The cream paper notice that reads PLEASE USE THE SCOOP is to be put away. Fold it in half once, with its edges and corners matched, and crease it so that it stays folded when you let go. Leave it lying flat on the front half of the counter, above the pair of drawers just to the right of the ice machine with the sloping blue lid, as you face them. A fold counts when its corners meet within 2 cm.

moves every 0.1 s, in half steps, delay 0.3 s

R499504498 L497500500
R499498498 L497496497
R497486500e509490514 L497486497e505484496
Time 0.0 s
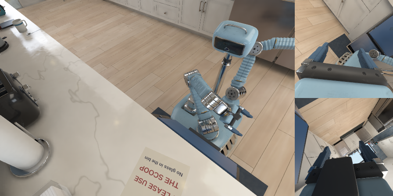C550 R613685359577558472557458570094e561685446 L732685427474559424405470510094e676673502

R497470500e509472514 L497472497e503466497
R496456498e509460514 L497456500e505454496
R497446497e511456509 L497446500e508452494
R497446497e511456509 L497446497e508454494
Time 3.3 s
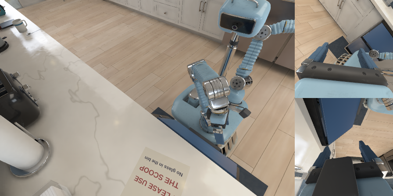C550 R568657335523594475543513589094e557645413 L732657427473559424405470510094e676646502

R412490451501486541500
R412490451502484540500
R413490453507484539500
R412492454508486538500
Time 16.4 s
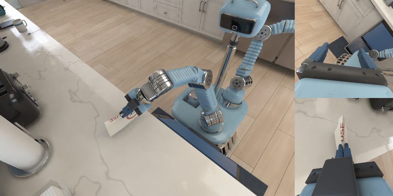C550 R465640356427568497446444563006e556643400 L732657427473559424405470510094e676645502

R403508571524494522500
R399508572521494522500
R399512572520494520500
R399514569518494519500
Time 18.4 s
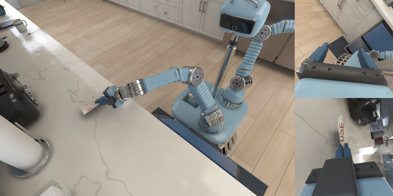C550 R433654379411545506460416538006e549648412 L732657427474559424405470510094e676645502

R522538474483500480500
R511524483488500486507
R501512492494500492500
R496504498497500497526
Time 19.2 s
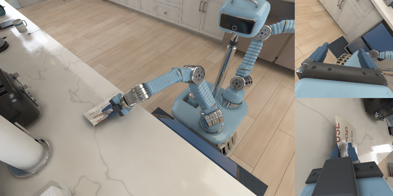C550 R440662372418558499449429549034e549648413 L732657427473559424405470510094e676645502

R518500477
R536498459
R539492454
R531488466499500496500
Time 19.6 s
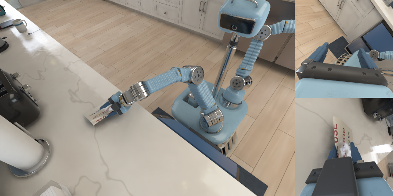C550 R440660372418558499449429549041e550648413 L732657427474559424405470510094e676645502

R527474485491500489500
R525464502485500482500
R524464513478500477500
R524474516474500472497
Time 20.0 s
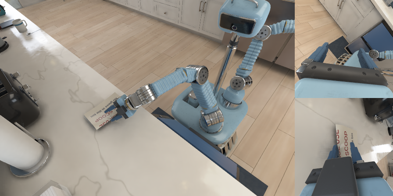C550 R448657365420560498448431550041e553645410 L732657426474559424405470510094e676645502

R521488519474502472500
R518500519475506474496
R515506518475512477500
R513508518476516478493
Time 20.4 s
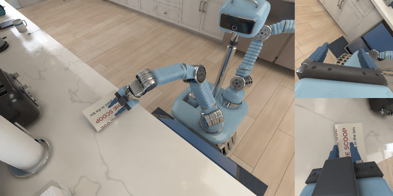C550 R454650368430571487438450561038e550647413 L732657427473559424405470510094e676645502

R510508521478520480500
R508508522478524480492
R505508522477528482500e512500524
R501508520480532483481e514500520
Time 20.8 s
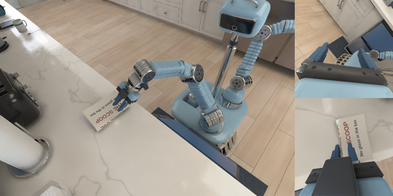C550 R458651372440578481439471574027e549649415 L732657427473559424405470510094e676645502

R498510520483532486500
R495512519484534487500
R494512521486536486500
R491512518487534488500
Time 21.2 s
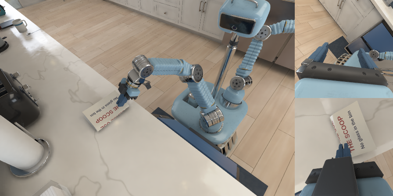C550 R459652377445581482454489588000e548649416 L732657427473559424405470510094e676645502

R492508509492522494500
hold
hold
hold
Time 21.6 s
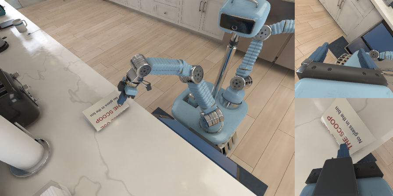C550 R459654381447584486473500596000e549648414 L732657427473559424405470510094e676645502

R499520498500514500500
R503538500499526498500
R504546499500526497500
R500546500502516499500
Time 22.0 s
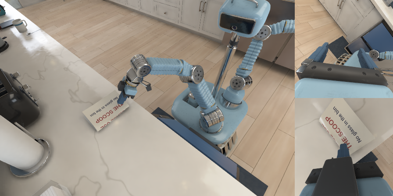C550 R459655381447584488477500597000e550648414 L732657427474559424405470510094e676645502

R497544500
R497538500500502500500
R497528500
R496520498
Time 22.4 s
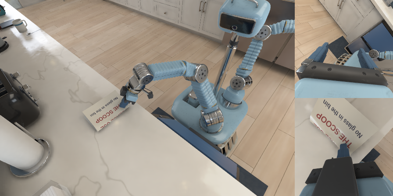C550 R460663381446584495490499599000e555646415 L732657427474559424405470510094e676645502

R496512498
R496512498
hold
hold
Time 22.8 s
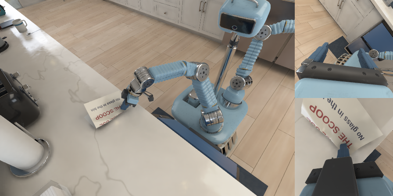C550 R460666381445583495490500599000e556646416 L732657427473559424405470510094e676645502

hold
hold
hold
R496486498
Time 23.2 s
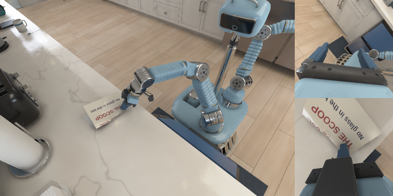C550 R460666381445583495490500599000e556646417 L732657427473559424405470510094e676645502

R495464497
R487462490500500500500
R478478480498498504500
R451494455498494510500
R428498430497490513500
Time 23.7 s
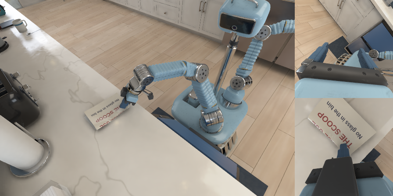C550 R460661380446584495490500599000e554646413 L732657427473559424405470510094e676645502

R411498413497486515500e448522463
R407498408495486519500e444530461
R408498413495488519500e445534460
R416496419497488518500e453534456
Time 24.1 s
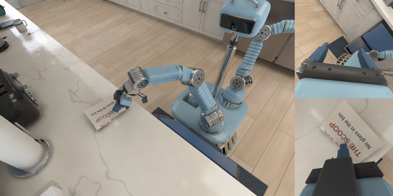C550 R448659369440579490484500599000e544649405 L732657427473559424405470510094e676645502

R438500442497492513500e474522472
R463506468498496510500e496504498
R481520490e518486527
R489536496e526476541
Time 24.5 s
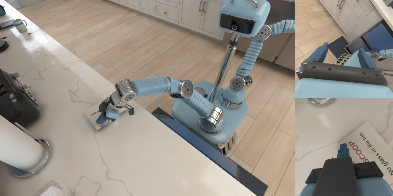C550 R434659354433572483476500597000e531658394 L731657426473559424405470510094e676645502

R493540498
R495534497
R495520497
hold
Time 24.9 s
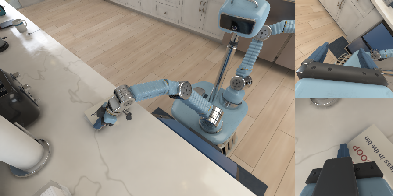C550 R432665353431570483475500597000e533657397 L732657427473559424405470510094e676645502

hold
hold
hold
hold
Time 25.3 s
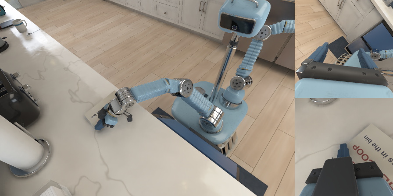C550 R432666353430570483475500597000e533656398 L732657427473559424405470510094e676645502

R493492498
R493474498
R493460498
R497460500
R505468509502498496500
R516472523502498493500
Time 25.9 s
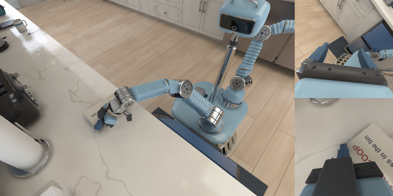C550 R432662353431570483475500597000e532658395 L731657427473559424405470510094e676646502

R536476543502498490500
R552480558504498486500
R564486569506496482500
R570492574506496482500
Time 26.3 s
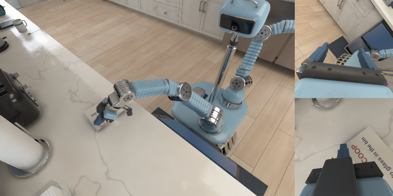C550 R435656356433572482474500597000e533657396 L732657427473559424405470510094e676645502

R573496577506496482500
R572498573506496482500
R546502545504496486500
R517504517
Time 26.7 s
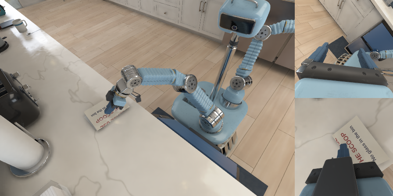C550 R449653370442579483472500596000e544650407 L732657427474559424405470510094e676646502

hold
hold
hold
hold
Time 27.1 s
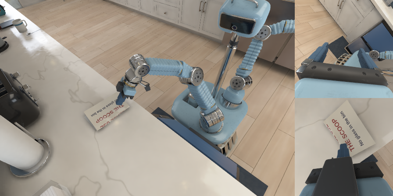C550 R458653378447583484470500595000e548648411 L732657427474559424405470510094e676646502

R460510465498504504500
R428518433498508510500
R411524416497510513500
R416526422496508514500
R430526436495506512500
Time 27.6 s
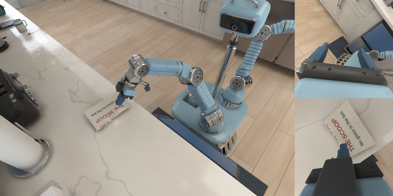C550 R454653375446583484472500596000e543650406 L732657427473559424405470510094e676645502

R446528451498506510500
R466532471498504507500
R481538487
R490538498
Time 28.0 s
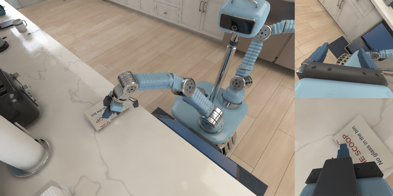C550 R440659361439578485477500597000e534656396 L732657427473559424405470510094e676645502

R493532498
R493522498
R493510498
R492494496
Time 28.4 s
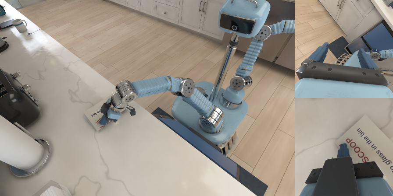C550 R437666358437576486478500598000e536654399 L732657427473559424405470510094e676645502

R494476500500500494500
R513470518503502487500
R530484535504504483500
R524510529504504486500
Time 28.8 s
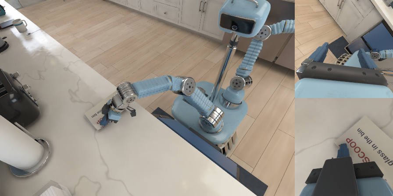C550 R437665358437576486478500597000e535655398 L731657427474559424405470510094e676646502

R509530511
R497536500
R496526498
R494510500
